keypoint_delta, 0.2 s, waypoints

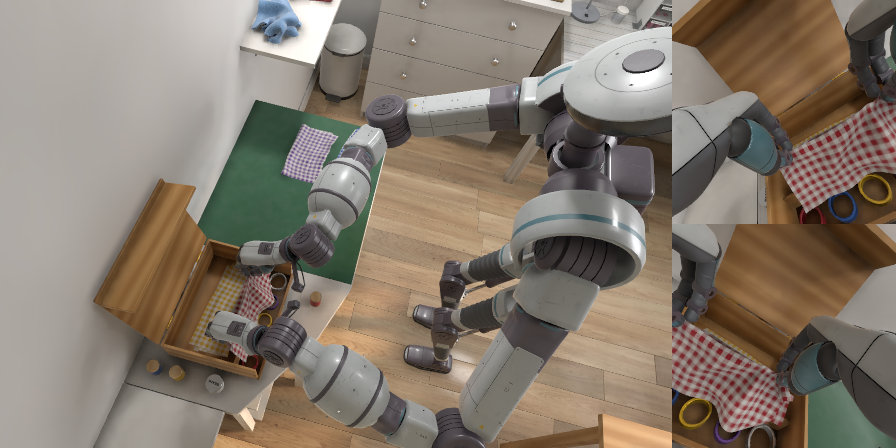R -125 1196 508, -18 98 3, -96 -18 23, 0, tips 22 55 152, 30 75 154, 6 66 154. L -173 1194 329, -20 98 6, 94 21 -28, 0, tips 22 -50 153, 30 -69 154, 6 -65 154. Base. Camera 1328, 8 87 49, 100 -9 0

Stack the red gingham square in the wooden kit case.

R487504504497500501497500501t499506498i500498499m500497499 L486504504500500501500500501t500499499i500500500m500501500 B500500500
